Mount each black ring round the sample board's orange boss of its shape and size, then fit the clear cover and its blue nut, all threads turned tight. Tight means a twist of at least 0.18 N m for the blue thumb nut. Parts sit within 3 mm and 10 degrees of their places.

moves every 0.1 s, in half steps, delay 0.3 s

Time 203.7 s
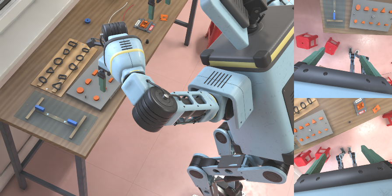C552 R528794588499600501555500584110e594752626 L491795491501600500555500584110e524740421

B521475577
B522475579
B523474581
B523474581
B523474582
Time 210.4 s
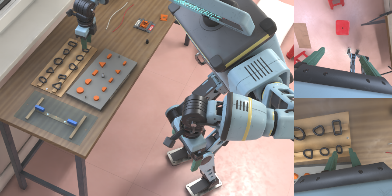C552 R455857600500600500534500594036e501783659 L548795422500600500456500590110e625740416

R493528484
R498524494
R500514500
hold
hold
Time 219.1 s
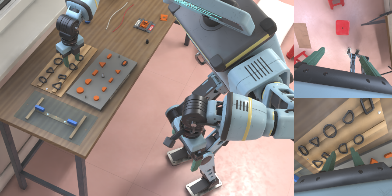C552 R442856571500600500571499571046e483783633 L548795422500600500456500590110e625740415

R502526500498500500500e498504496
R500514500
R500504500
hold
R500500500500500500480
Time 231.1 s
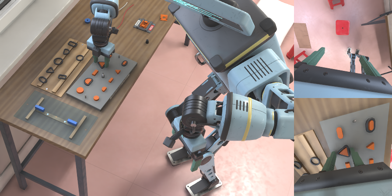C552 R473860576500600501588501453045e491783647 L548795422500600500456500590110e625740416

R414510533500484500500e493496490
R433530526500486500500
R459540516500488500500
R482530507
hold
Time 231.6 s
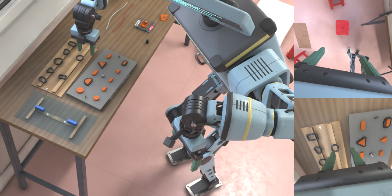C552 R452851583500600500594500465048e491781647 L548795422500600500456500590110e625739416

hold
R500500500
R500502500
R500516500500498500500
R500532500
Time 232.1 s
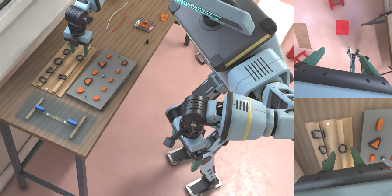C552 R449856585500600500595500469048e491782646 L548795422500600500456500590110e625740415

R500534500
R500526500
R500514500
hold
hold
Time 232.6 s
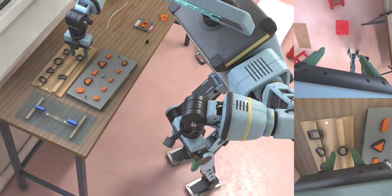C552 R449862585500600501595500470048e490784645 L548795422500600500456500590110e625740415

R500500500498500500480
hold
hold
hold
hold
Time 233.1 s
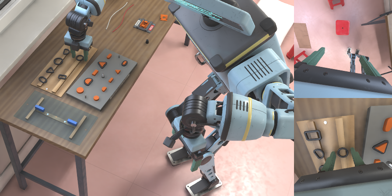C552 R449863585500600500595500470034e490785645 L548795422500600500456500590110e625739415

R500500500500500500493
R500500500500500500504
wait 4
R503470490500492500500
R509440473500482500500
R519434449500472500500e487472479
R528444426500466500500
R531458414500466500500
R535474408500464500500
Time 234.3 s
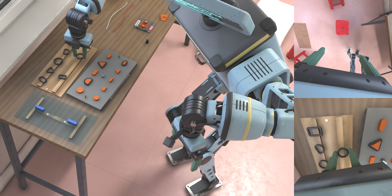C552 R450855581500600499598500479034e489781644 L548795422500600500456500590110e625739415

R535486406500464500500
R537496404500464500500e470490424
R535502404500464500500
R535508404500466500500
R535518406500466500500
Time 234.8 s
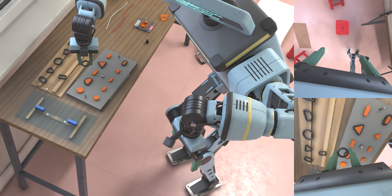C552 R460847556500600500599500512034e481778627 L548795422500600500456500590110e625739415

R533530412498466500500
R526540432498468500500
R517544455500474500500e497518452
R509528479500486500500e499508476
hold
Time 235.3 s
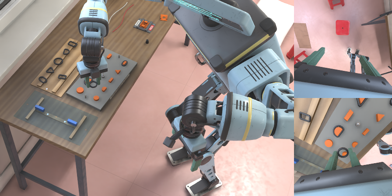C552 R468851533499600500591500541034e477780608 L548795422500600500456500590110e625740416

hold
R498496500
R500504500
R500514500
R500524500
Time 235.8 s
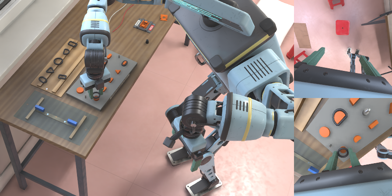C552 R471856527499600500585500552034e476782601 L548795422500600500456500590110e625740416

R500524500
R500520500
R500512500
hold
hold
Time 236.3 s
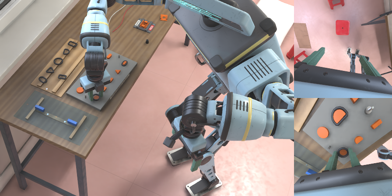C552 R471860527500600500585500552034e476784601 L548795422500600500456500590110e625740416

R500500500498500498510
R500500500498500498507
R498500500500500500500
R500500500
R500496500
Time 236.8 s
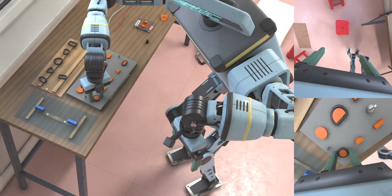C552 R471862527500600500585500552042e476785601 L548795422500600500456500590110e625740416

R494472504500494500500
R486448509500484502495
R471444520500476502500
R456452533500468500500
R442466543500466498500
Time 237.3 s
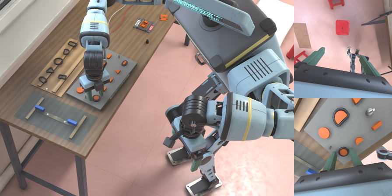C552 R470858528500600500584500555036e476784602 L548795422500600500456500590110e625740416

R437478548500466500500
R435488548500464500500e504494528
R437494548500464500500e503494522
R437500550500464500500
R437506550500464500500
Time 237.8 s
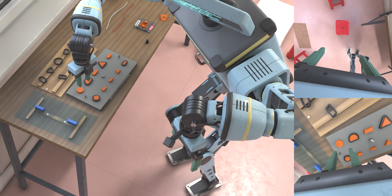C552 R456848538500600500563501577036e477780610 L548795422500600500456500590110e625740416

R437518548500466500500
R440526543500466500500
R452534535500468500500
R469538524500472502500
R485526513500482502500
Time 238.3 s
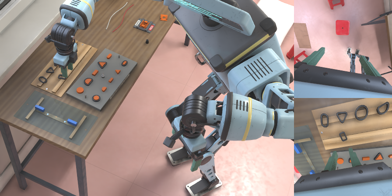C552 R439850551500600500534500594036e478781616 L548795422500600500456500590110e625740415

hold
hold
hold
hold
hold
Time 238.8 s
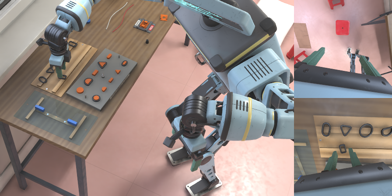C552 R433856556500600500518500598036e478785616 L548795422500600500456500590110e625740415

R500516498
R502532498
R502534500
R500526500
R500514500
hold
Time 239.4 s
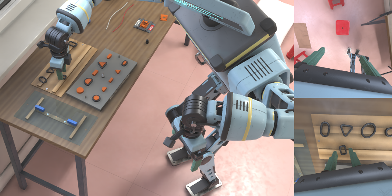C552 R433860555500600500518500598036e478786615 L548795422500600500456500590110e625740416

hold
R500500500500500500480
hold
hold
hold
hold
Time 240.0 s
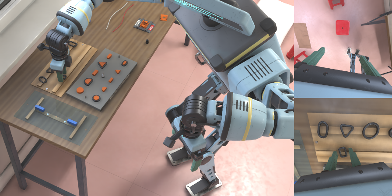C552 R433863555500600500518500598026e478788615 L548795422500600500456500590110e625740415

R500500500500500500493
R500500500500500500504
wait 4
R500484498500508500500
R502470498500520500500
R506468500500528500500
R512474501502534500500e500478506
R518476499502536500500
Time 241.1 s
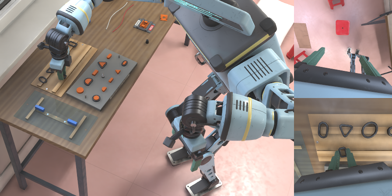C552 R433860555500600500525500597021e478787615 L548795422500600500456500590110e625740415

R524474499500536500500
R530476498500536500500
R536474498500536500500
R540478498500536498500
R544480497500536498500
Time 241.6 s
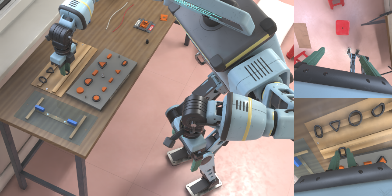C552 R439853555500600500555500583021e479782619 L548795422500600500456500590110e625739415

R546484497500536500500
R548490497500536500500
R550494497500536498500
R550494497500538498500
R552496497502538500500
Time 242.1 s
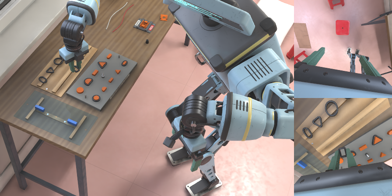C552 R451848554500600500580500560021e480779624 L548795422500600501456500590110e625740415

R552500497502536500500e502492506
R552502497500536500500e502494506
R550502497500536498500e502498506
R550504497500536498500e502496506
R550508495500536500500e500502500
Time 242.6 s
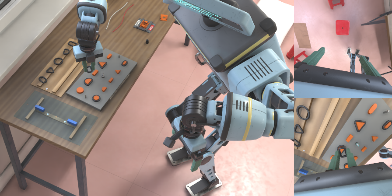C552 R463847554500600500595500532021e481778627 L548795422500600501456500590110e625740415

R548512497500536500500e500506498
R544512497500536500500
R538514498500536500500
R534520498502536498500
R526520499500538498500
